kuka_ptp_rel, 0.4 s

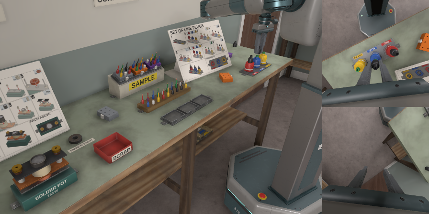R joints 86 70 -88 80 -91 87 -140, 591 -601 198, 0 0 -100, 48 88 0, 62. L joints 75 5 -94 117 73 -92 113, 387 -82 115, 0 0 -100, 0 100 0, 28. Torso joints 774. Base. Camera -701 1177 651, 75 -41 -52, -47 -88 0

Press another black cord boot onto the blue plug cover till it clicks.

L: PTP_REL {A1 -1.11, A2 0.22, A3 -1.08, A4 -0.52, A5 -1.55, A6 0.70, A7 -0.46}
L: GRIP(19.9)
